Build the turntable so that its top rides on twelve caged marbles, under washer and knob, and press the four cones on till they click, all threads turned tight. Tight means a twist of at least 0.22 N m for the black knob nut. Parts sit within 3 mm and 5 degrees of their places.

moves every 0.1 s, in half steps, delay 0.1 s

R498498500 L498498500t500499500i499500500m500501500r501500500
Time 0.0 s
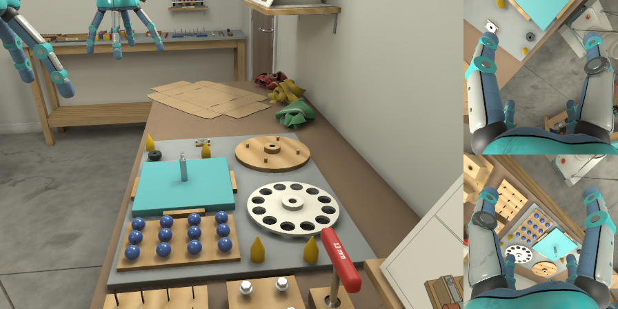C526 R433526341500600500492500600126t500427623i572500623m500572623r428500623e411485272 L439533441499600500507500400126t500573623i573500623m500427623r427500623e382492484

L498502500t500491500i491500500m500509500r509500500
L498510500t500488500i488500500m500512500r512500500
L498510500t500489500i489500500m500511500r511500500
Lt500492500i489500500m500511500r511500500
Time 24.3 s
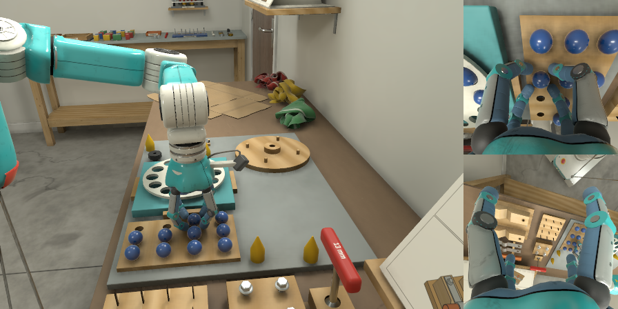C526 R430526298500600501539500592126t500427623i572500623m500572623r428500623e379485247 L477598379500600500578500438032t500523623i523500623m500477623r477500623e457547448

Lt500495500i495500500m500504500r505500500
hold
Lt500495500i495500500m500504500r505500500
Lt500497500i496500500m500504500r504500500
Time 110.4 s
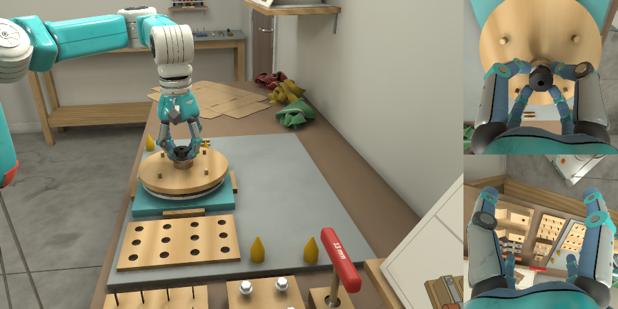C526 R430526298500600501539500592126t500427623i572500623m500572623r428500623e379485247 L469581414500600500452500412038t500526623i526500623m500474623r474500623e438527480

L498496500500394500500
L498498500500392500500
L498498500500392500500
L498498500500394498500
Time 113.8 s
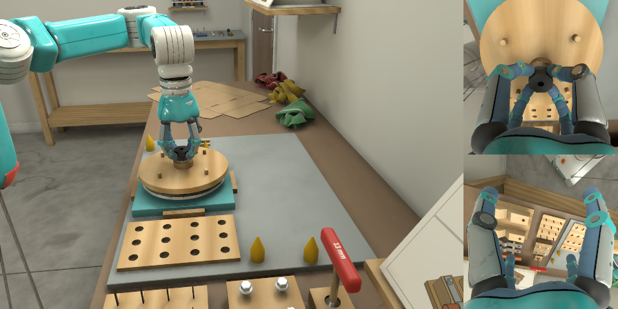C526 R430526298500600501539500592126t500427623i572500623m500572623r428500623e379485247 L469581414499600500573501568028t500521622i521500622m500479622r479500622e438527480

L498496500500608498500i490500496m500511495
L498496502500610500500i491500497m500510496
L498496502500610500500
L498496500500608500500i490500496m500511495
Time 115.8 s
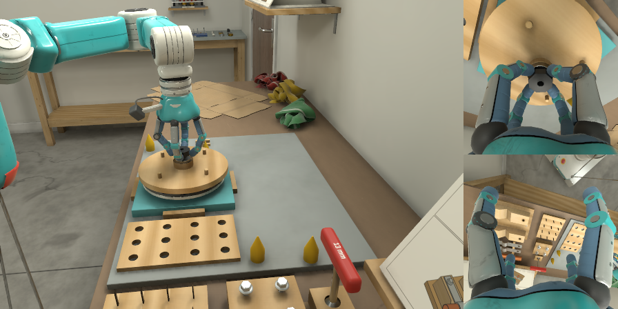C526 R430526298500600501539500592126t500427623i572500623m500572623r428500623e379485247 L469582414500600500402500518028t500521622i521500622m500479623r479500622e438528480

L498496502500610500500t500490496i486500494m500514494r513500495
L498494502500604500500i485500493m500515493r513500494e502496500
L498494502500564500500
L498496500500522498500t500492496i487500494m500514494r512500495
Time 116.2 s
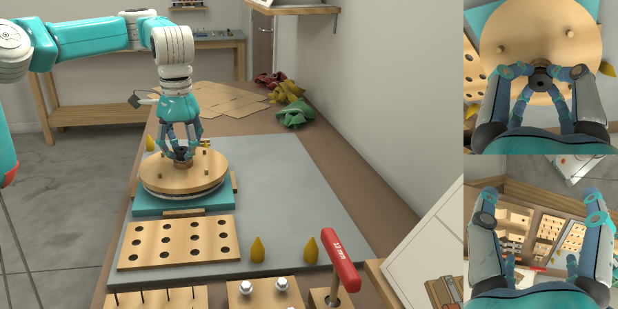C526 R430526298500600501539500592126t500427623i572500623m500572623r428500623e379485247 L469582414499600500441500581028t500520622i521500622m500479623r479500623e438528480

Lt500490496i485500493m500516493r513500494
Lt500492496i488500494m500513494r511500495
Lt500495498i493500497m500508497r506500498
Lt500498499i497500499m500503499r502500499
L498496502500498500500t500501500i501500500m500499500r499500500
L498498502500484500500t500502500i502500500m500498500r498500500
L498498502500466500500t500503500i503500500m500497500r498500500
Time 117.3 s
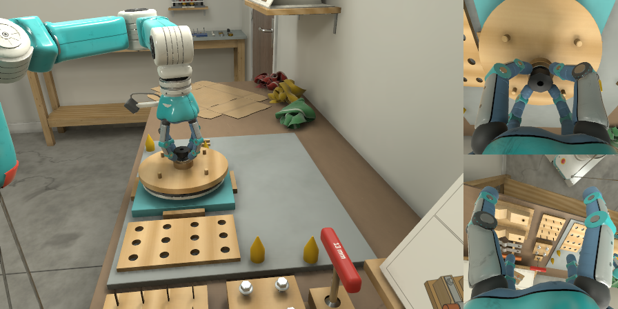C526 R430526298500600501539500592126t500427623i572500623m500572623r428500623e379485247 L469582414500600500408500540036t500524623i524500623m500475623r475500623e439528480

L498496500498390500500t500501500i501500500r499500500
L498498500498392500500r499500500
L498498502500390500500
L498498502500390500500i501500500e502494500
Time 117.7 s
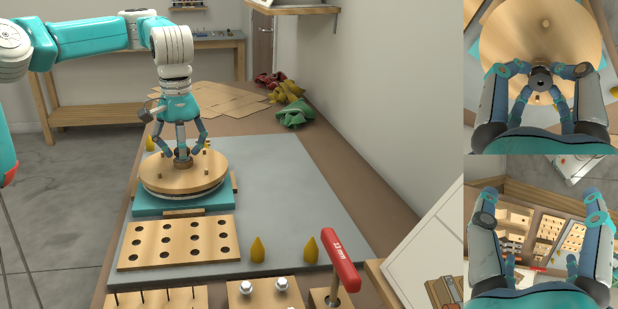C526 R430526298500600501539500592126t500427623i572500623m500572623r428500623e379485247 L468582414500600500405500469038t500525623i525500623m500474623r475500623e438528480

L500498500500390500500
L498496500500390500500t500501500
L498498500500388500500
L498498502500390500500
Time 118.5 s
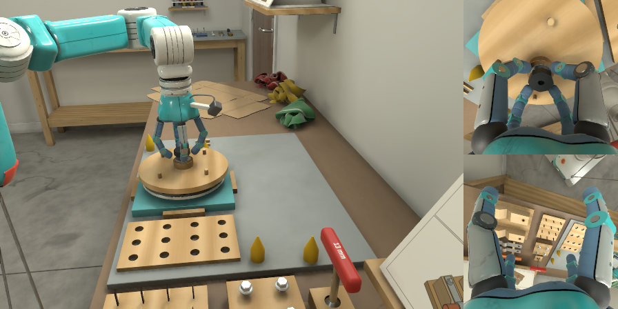C526 R430526298500600501539500592126t500427623i572500623m500572623r428500623e379485247 L468582414499600500548500412039t500526623i526500623m500474623r474500623e438528480

L498498500500390500500
Re500500502 L498498500500388500500e500492500
L498496502500390500500
L498496500500392500500
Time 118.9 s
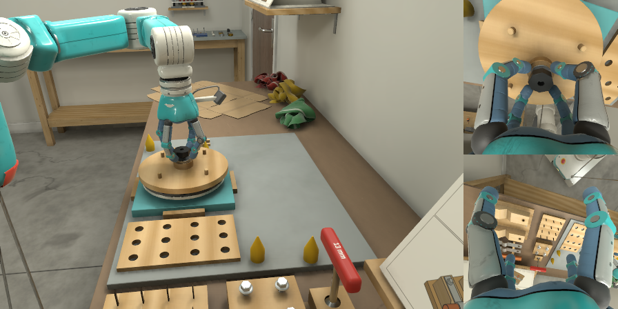C526 R430526298500600500539500592126t500427623i572500623m500572623r428500623e379485247 L468582414499600500594500466039t500526623i526500623m500474623r474500623e438527480

L498498500500390500500
L500498500500388500500
L500498502500388500500
L498498502500390500500
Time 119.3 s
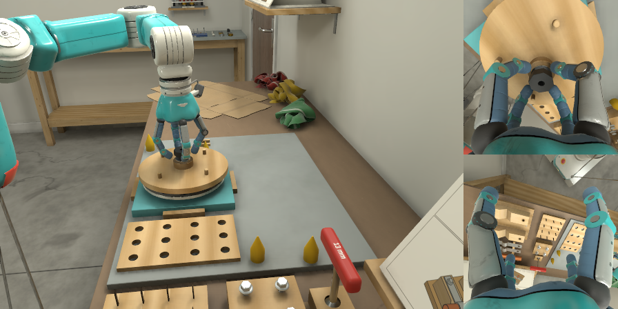C526 R430526298500600501539500592126t500427623i572500623m500572623r428500623e379485247 L468582414500600500589500546039t500526623i526500623m500474623r474500623e438527480

L498498500500390500500
L498496500500396500500
L500496500500436500500
hold
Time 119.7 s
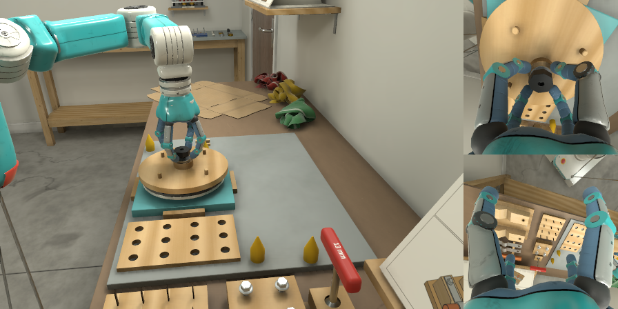C526 R430526298500600501539500592126t500427623i572500623m500572623r428500623e379485247 L468582414500600500528500596039t500526623i526500623m500474623r474500623e438527480

hold
L498498502500500500500
hold
Lt500497500i497500500m500504500r504500500
L498498500t500496500i496500500m500505500r505500500
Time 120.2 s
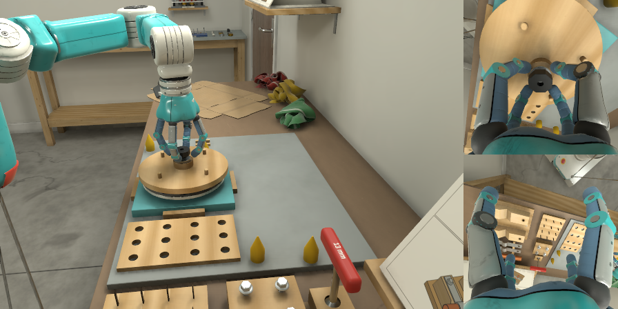C526 R430526298500600501539500592126t500427623i572500623m500572623r428500623e379485247 L469582414500600500519500598037t500526623i526500623m500475623r475500623e438527480

Lt500496500m500505500
Lm500501500r501500500
Lt500498499i496500499m500505498r505500498
Lt500495497i491500496m500510495r510500495
L498498500500508500500t500494497i490500496m500512495r512500495
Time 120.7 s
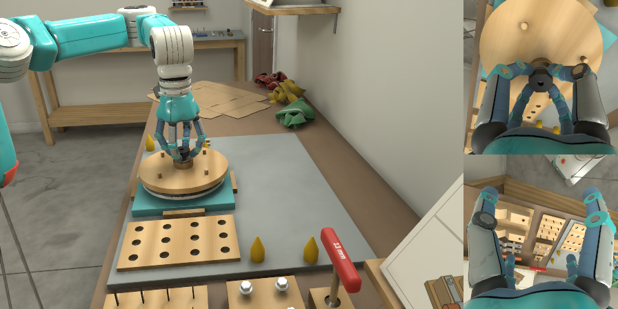C526 R430526298500600501539500592126t500427623i572500623m500572623r428500623e379485247 L469582414500600500519500598031t500522622i522500623m500478623r478500623e438527480

L498496502500544500500r511500496
L498496502500582500500i492500497m500510496r510500496
L498496502500600500500
L498496500500604500500t500494498i491500496m500512495r512500495
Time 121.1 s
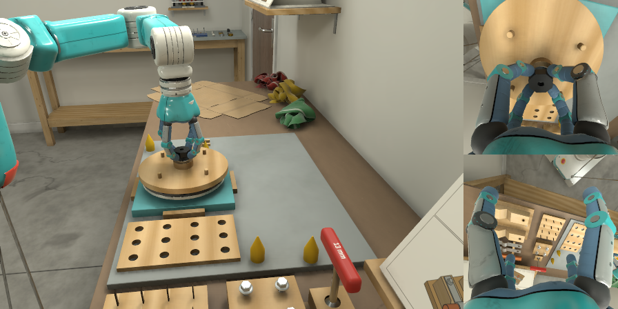C526 R430526298500600501539500592126t500427623i572500623m500572623r428500623e379485247 L469582414500600500556500583029t500521622i521500622m500479622r479500622e438527480

L498496500500606500500t500495498m500511495r511500495
L498496502500606498500i492500497m500510496r510500496
L498496502500606498500
L498496502500604500500
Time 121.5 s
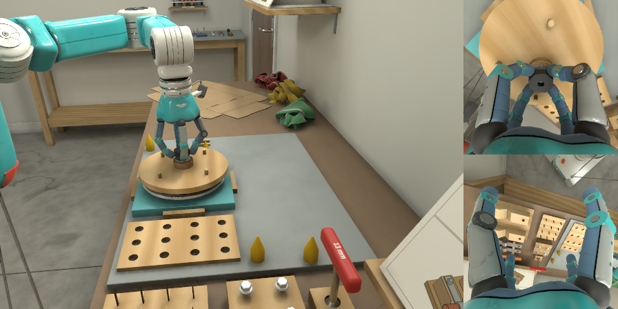C526 R430526298500600501539500592126t500427623i572500623m500572623r428500623e379485247 L469582414500600500600500508029t500521622i521500622m500479622r479500622e438527480

L498496500500604500500t500494498i491500496m500511495r512500495
Re500502500 L498496500500606500500t500493497i489500495m500513494r513500494e500494500
L498496502500606500500t500494498i490500496m500511495r512500495
L498496502500606500500t500495498i492500497m500509496r510500496
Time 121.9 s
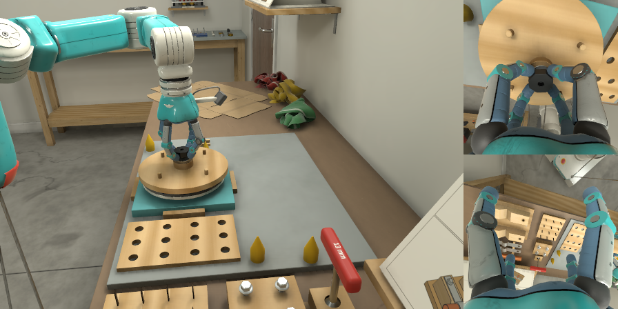C526 R430526298500600500539500592126t500427623i572500623m500572623r428500623e379485247 L469582414500600500583500444028t500521622i521500622m500479622r479500622e438527480

L498496502500606500500
L498496502500604498500i491500496m500510496
L498496502500606498500t500493497i489500495m500512495r512500495
L498496502500604500500t500492496i488500494m500513494r514500494
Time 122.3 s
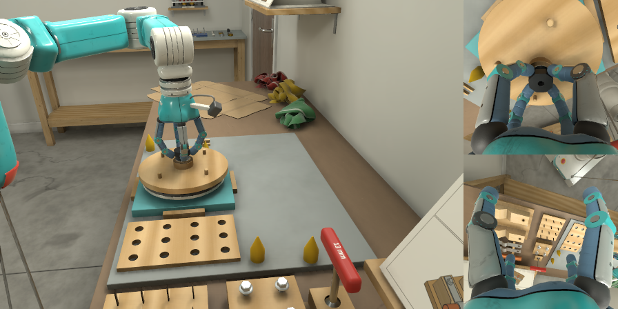C526 R430526298500600501539500592126t500427623i572500623m500572623r428500623e379485247 L469582414500600500519500402029t500521622i521500622m500479622r479500622e438527480

L498496502500606500500i487500494m500514494
L498494502500606500500
L498494502500606500500t500492497
L498494502500606500500
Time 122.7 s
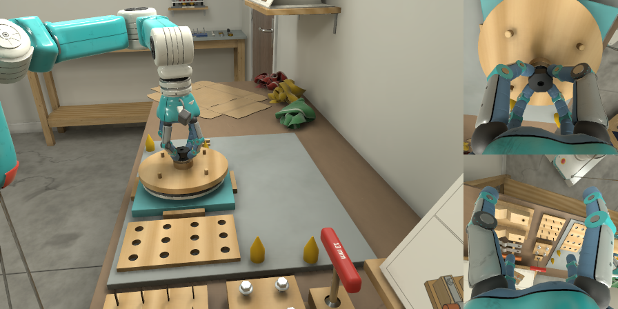C526 R430526298500600501539500592126t500427623i572500623m500572623r428500623e379485247 L469582414500600500435500424028t500521622i521500622m500479622r479500622e438528480

L498494502500604500500
L498494502500606500500
L498494502500604500500
L498494502500604498500
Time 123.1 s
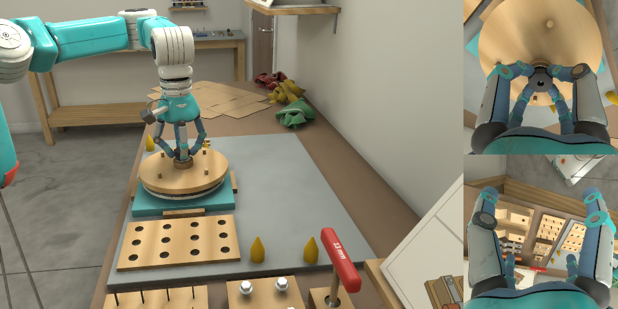C526 R430526298500600501539500592126t500427623i572500623m500572623r428500623e379485247 L469582414499600500400499491028t500521622i521500622m500479622r479500622e438528480

L498494502500604498500
L498494502502606500500e502494500
L498494502502606500500
L498494502500598500500
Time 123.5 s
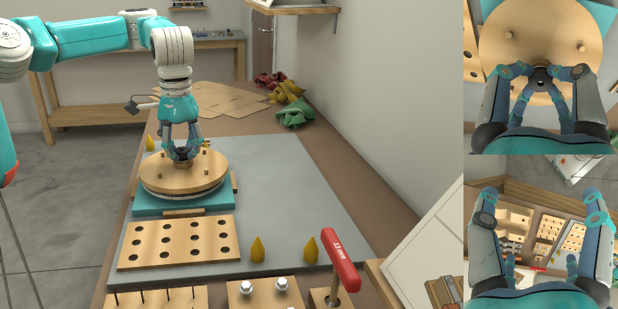C526 R430526298500600501539500592126t500427623i572500623m500572623r428500623e379484247 L469582414500600500423500564028t500521622i521500622m500479623r479500622e438528480

L498494502500560500500
L498494502500522500500t500494497i488501495m500513494r513501494
Lt500492496i487501494m500515493r514501493
Li487501494
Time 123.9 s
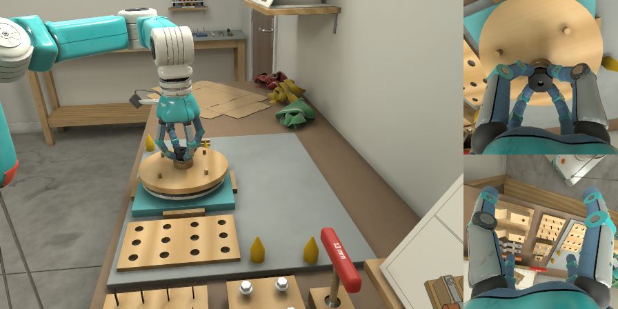C526 R430526298500600501539500592126t500427623i572500623m500572623r428500623e379485247 L469582414500600500443500582028t500521622i521500622m500479623r479500622e438528480

Lt500494498i490501496m500511496r511501496
L498496502t500498500i496500499m500504499r504500499
L498496502500498500500t500501500i501500500m500499500r499500500
L498498502500486500500t500502500i502500500m500498500r498500500
L498498500500466500500
L498498500500434500500t500501500
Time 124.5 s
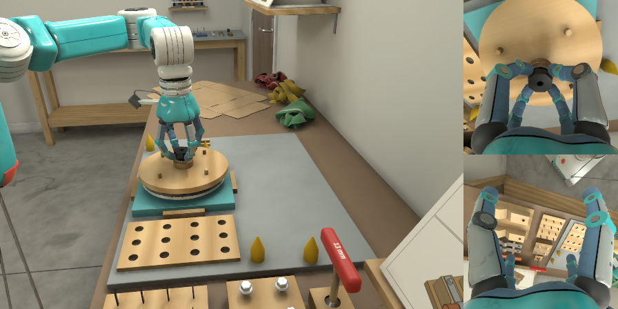C526 R430526298500600501539500592126t500427623i572500623m500572623r428500623e379485247 L469582414500600500437500578033t500523622i523500622m500476623r477500623e438528480

L498498500500404500500
L498498500500392500500
L498498500500390500500i501500500m500499500r498500500
L500496502500390500500
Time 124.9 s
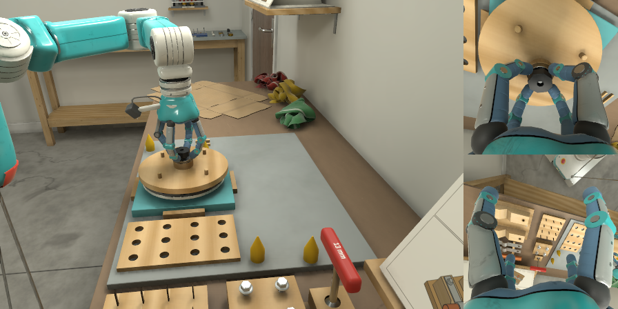C526 R430526298500600501539500592126t500427623i572500623m500572623r428500623e379485247 L468582414500600500400500509034t500523622i523500622m500476623r476500623e439528480

L500496502500388500500t500501500m500499500
L498498500500388498500t500502500i501500500m500499500r499500500
L498498500500388498500m500499500
L498498500500390500500t500501501i501500501m500499500r499500500
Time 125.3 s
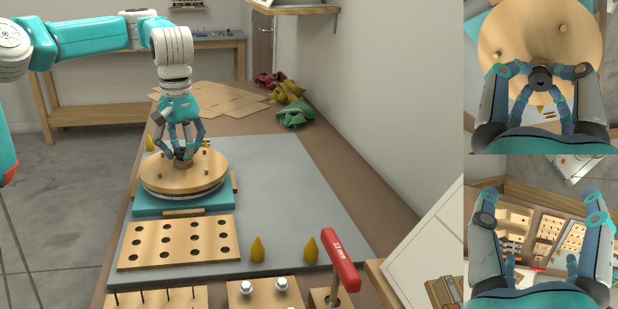C526 R430526298500600501539500592126t500427623i572500623m500572623r428500623e379485247 L468582414500600500420500440036t500525622i524500622m500475623r475500623e438528480

L498496502500390500500t500501501i501500501m500499500
Re500500502 L498496500498388500500e498492502
L500498500498388500500i501500500
L498498500500388500500
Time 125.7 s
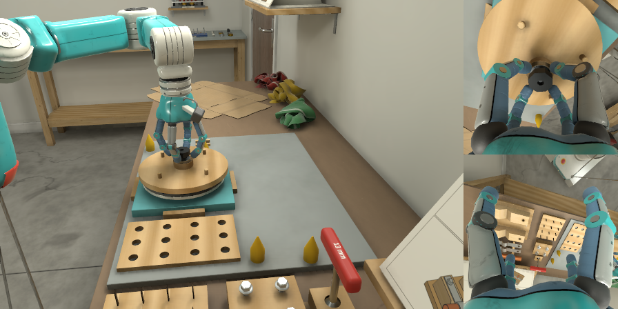C526 R430526298500600500539500592126t500427623i572500623m500572623r428500623e379485247 L468582414500600500490500400038t500526623i526500623m500474623r474500623e438528480

L498496500500388500500
L498496500500390500500
L498498502500390500500
L500498500500390500500
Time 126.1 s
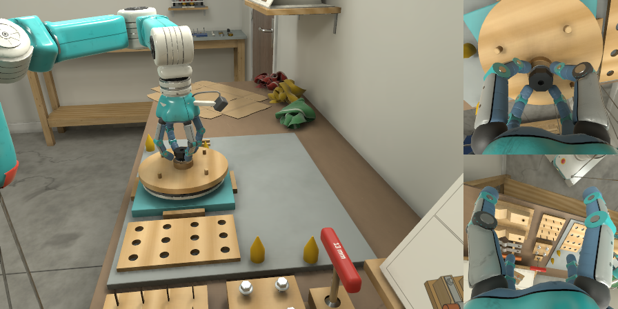C526 R430526298500600501539500592126t500427623i572500623m500572623r428500623e379485247 L468582414500600500567500426038t500526623i526500623m500474623r474500623e438527480

L500498500500390500500
L498498500500390500500
L498498502500390500500
L498496502500388500500
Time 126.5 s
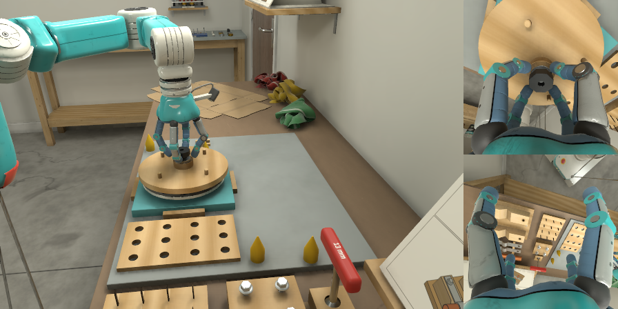C526 R430526298500600501539500592126t500427623i572500623m500572623r428500623e379485247 L468582414500600500600500499038t500526623i526500623m500474623r474500623e438528480

L498496500500390500500
L498498500500388500500
L500498500500388500500e500492498
L500498500500388500500
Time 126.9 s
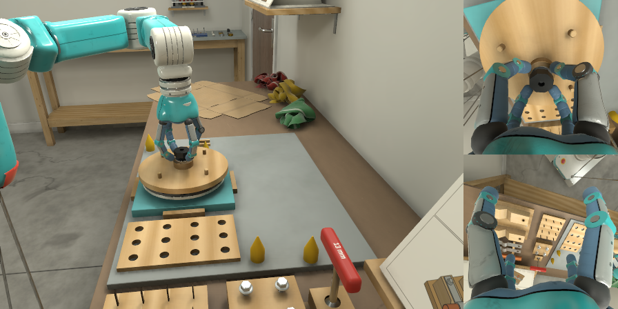C526 R430526298500600501539500592126t500427623i572500623m500572623r428500623e379485247 L468582414500600500568500573038t500526623i526500623m500474623r474500623e438528480

L498496500500398500500
L498496502500434500500
L498498502500476500500
hold
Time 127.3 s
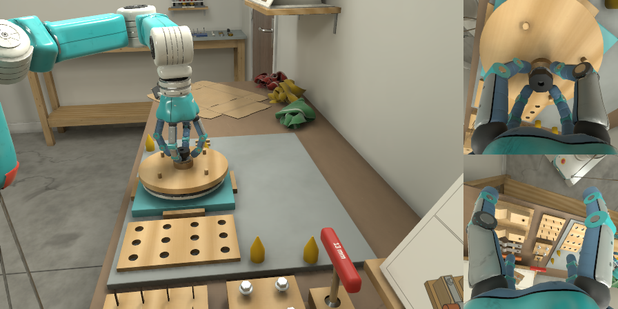C526 R430526298500600501539500592126t500427623i572500623m500572623r428500623e379485248 L468582414500600500515500599038t500526623i526500623m500474623r474500623e438526480

L500498500
Lt500496500i496500500m500504500r503500500
Lt500495500i495500500m500505500r504500500
Li495500500m500505500r504500500
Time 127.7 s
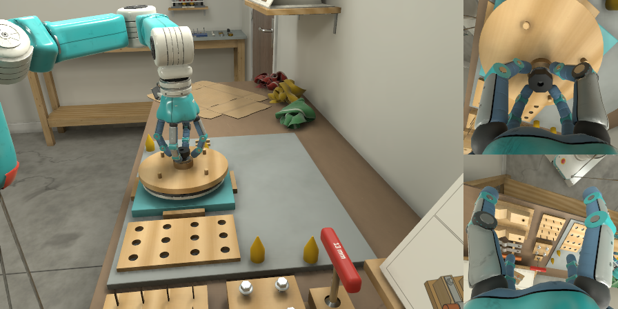C526 R430526298500600501539500592126t500427623i572500623m500572623r428500623e379485248 L469582414500600500515500599034t500524623i525500623m500476623r475500623e438527480

Li498500499m500502499r501500499
Lt500495498i493500497m500508497r507500498
Lt500490495i487500494m500514493r513500494
L498496500500506500500t500489494i485500493m500516492r515500493
L498496500500544500500t500490495r514500494
L498496500500584500500
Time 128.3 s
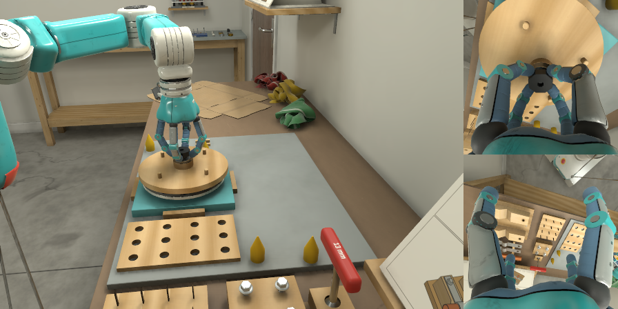C526 R430526298500600501539500592126t500427623i572500623m500572623r428500623e379485248 L469582414500600500520500598028t500520622i521500622m500479622r479500622e438527480

L498496500500602500500m500515494
L498496500500606500500
L498494500500606500500
L498496502500606500500
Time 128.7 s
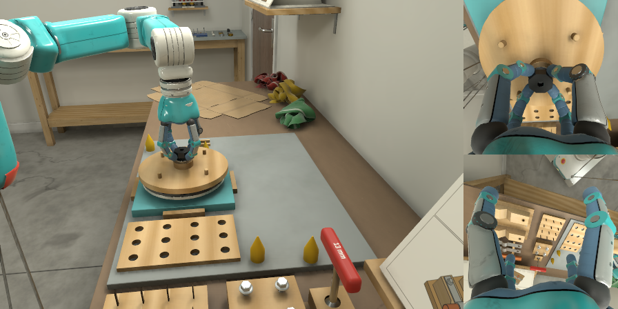C526 R430526298500600501539500592126t500427623i572500623m500572623r428500623e379485248 L469582414499600500576500565028t500520622i521500622m500479622r479500622e439527480

L498496502500606500500
L498494500500606498500
L498496502500606500500
L498496502500608500500
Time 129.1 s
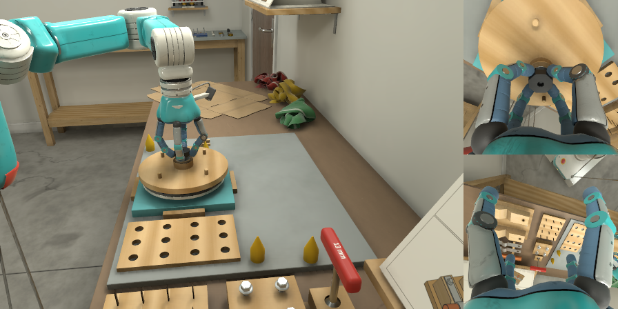C526 R430526298500600501539500592126t500427623i572500623m500572623r428500623e379485248 L469582414500600500600500492028t500520622i521500622m500479623r479500622e438528480

L498494502500606500500
L496494502500606500500
L498496502500608500500
L498496502500606500500e500494498
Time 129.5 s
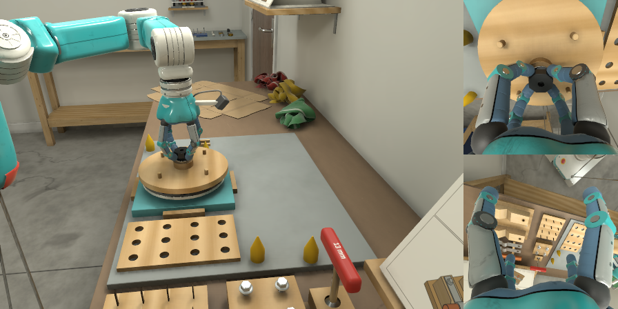C526 R430526298500600501539500592126t500427623i572500623m500572623r428500623e379485248 L469582414500600500565500424028t500521622i521500622m500479623r479500622e438528480

L498494502500606500500
L498494502500606500500
L498494502500608500500
L498494502500606500500
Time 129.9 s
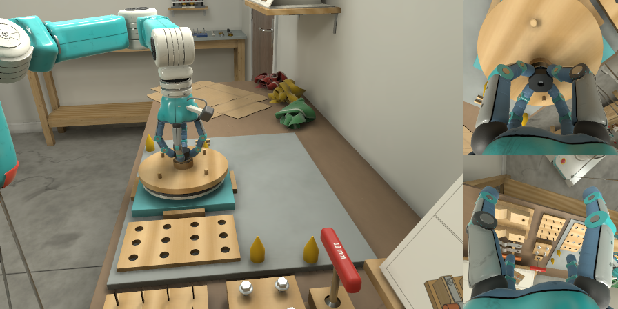C526 R430526298500600501539500592126t500427623i572500623m500572623r428500623e379485247 L469582414499600500491500400028t500521622i521500622m500479623r479500622e439528480

L498494502500606500500
L498494502500606500500
L498494502500606500500
L498494502500606500500
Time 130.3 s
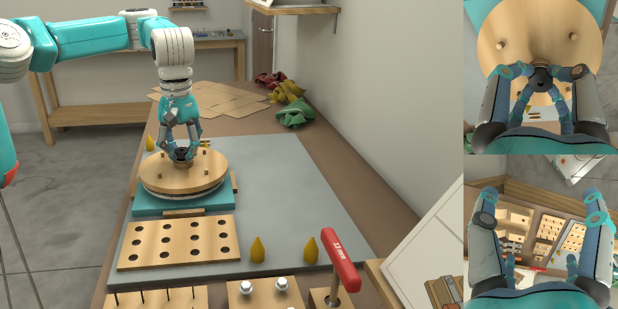C526 R430526298500600501539500592126t500427623i572500623m500572623r428500623e379485247 L469582414499600500423500437028t500521622i521500622m500479623r479500622e439528480

L498494502498606500500
L498494502498606500500
L498494502500608500500
L498494502500604500500
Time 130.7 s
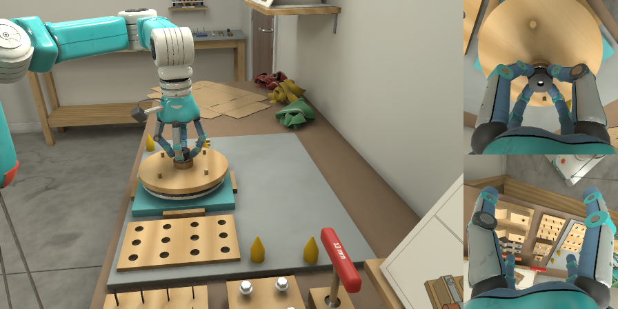C526 R430526298500600501539500592126t500427623i572500623m500572623r428500623e379485247 L469582414500600500401500511028t500521622i521500622m500479623r479500622e438528480

L498494502500606500500
L498494502500598498500
L498494502500562498500
L498494502500522500500
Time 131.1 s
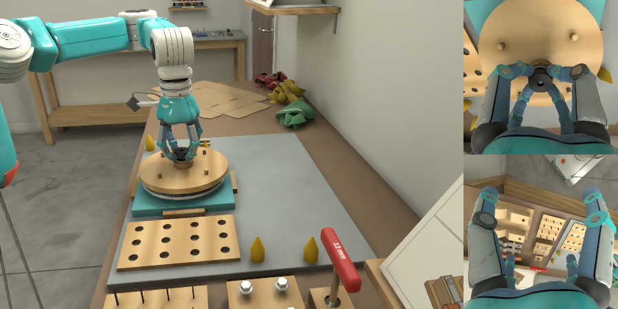C526 R430526298500600501539500592126t500427623i572500623m500572623r428500623e379485247 L469582414500600500436500577028t500520622i521500622m500479623r479500622e438529480

hold
hold
Lt500492497i490501496m500512495r510501496
L498492500500498500500t500497499i496500499m500504499r503500499
L498492500500484500500t500501500i501500500m500499500r499500500
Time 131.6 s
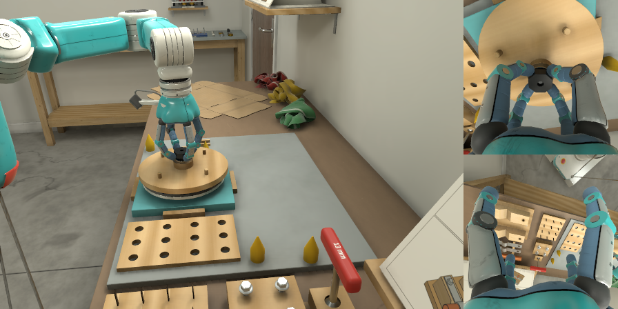C526 R430526298500600501539500592126t500427623i572500623m500572623r428500623e379485247 L469582414500600500444500583028t500521623i521500622m500479623r479500622e438529480

L498492500500464500500t500502500i502500500m500498500r498500500
L498494502500434500500t500503500i503500500m500498500r498500500e502494500
L498498502500406500500
L498498500500392500500
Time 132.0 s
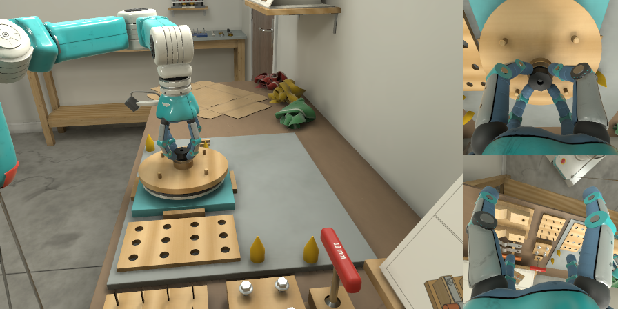C526 R430526298500600501539500592126t500427623i572500623m500572623r428500623e379485247 L469581414500600500418500557034t500524623i524500623m500476623r477500623e438528480

L498498500500390500500m500499500
L498498500500392500500t500501500m500498500r499500500
L498498500500390500500i501500500r498500500
L500498500500390500500t500501500
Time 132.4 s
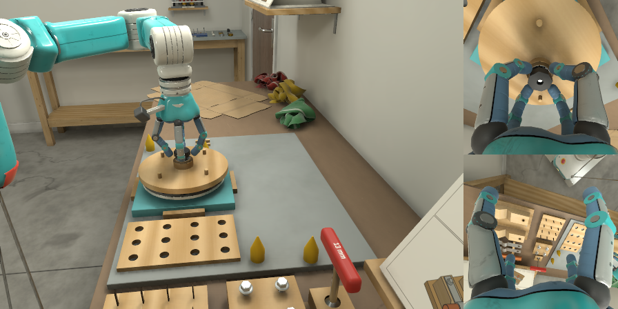C526 R430526298500600501539500592126t500427623i572500623m500572623r428500623e379485247 L468582414500600500402500479037t500525623i525500623m500475623r476500623e438528480

L500498500500390500500t500501500i501500500
L498496500500390500500e500494502
L498496502500390498500
L498498502500390498500
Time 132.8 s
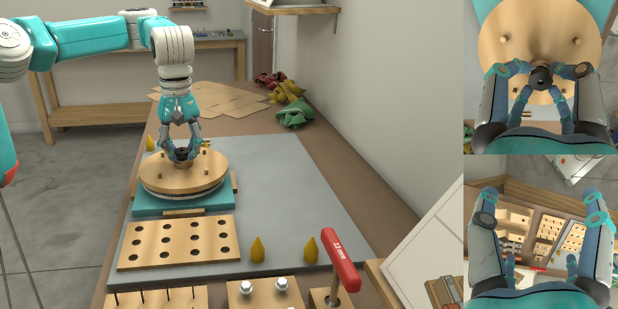C526 R430526298500600501539500592126t500427623i572500623m500572623r428500623e379484247 L469581414500600500459500409038t500526623i526500623m500474623r474500623e439527480

L498500500500390500500
L500498500498390500500
L498496500500390500500
L498496502500388500500
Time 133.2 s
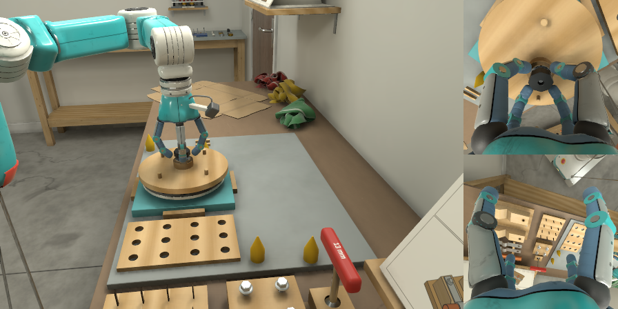C526 R430526298500600501539500592126t500427623i572500623m500572623r428500623e379484247 L469582414500600500539500408038t500526623i526500623m500474623r474500623e438528480

L498498500500390500500
L498498500500388500500
L498498500500390500500
Re500500502 L498496502500392500500e500492500
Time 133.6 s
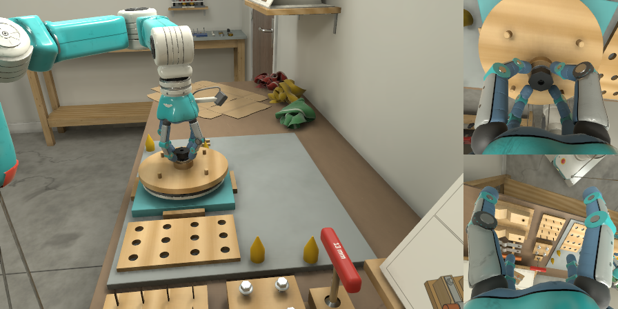C526 R430526298500600501539500592126t500427623i572500623m500572623r428500623e379484247 L468582414499600500594500465038t500526623i526500623m500474623r474500623e438528480

L500496502500390500500
L500496500500390500500
L498498500500390500500
L498498500500388500500
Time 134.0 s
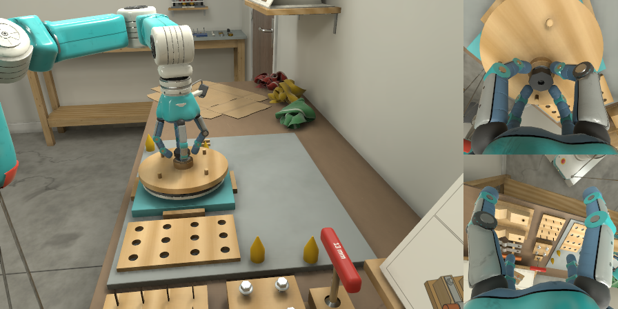C526 R430526298500600501539500592126t500427623i572500623m500572623r428500623e379484248 L468581414499600500590501545038t500526623i526500623m500474623r474500623e438527480

L498498500500388500500
L500498500500390500500
L498498502500398500500
L498498502500436500500
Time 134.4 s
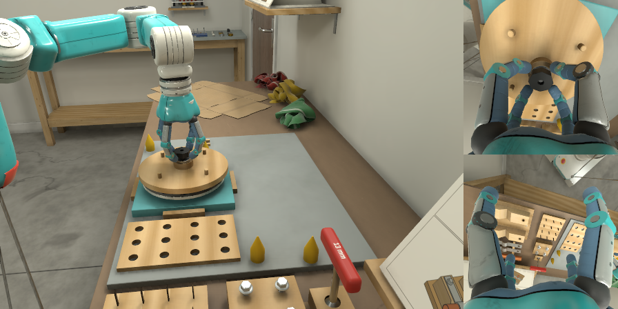C526 R430526298500600501539500592126t500427623i572500623m500572623r428500623e379484248 L469582414500600500538500593038t500526623i526500623m500474623r474500623e438527480

L498496500500478500500
hold
L500498500500500500500
Lt500496500i496500500m500505499r503500500
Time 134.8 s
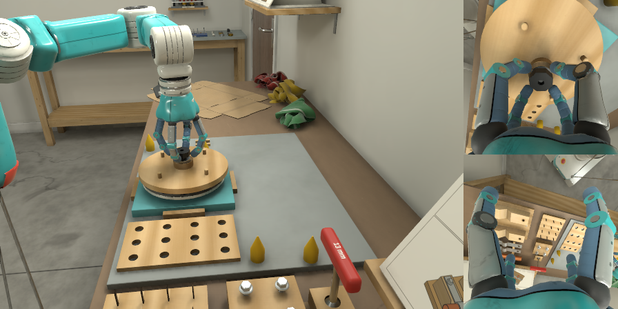C526 R430526298500600501539500592126t500427623i572500623m500572623r428500623e379484248 L469581414500600500519500598038t500526623i526500623m500474623r474500623e438527480

Lr504500500
Lt500495500i495500500m500505500
Lt500495500i495500500m500504500r504500500
Lt500501500i499500500m500499500r504500500
Lt500496498i494500497m500506497r505500498
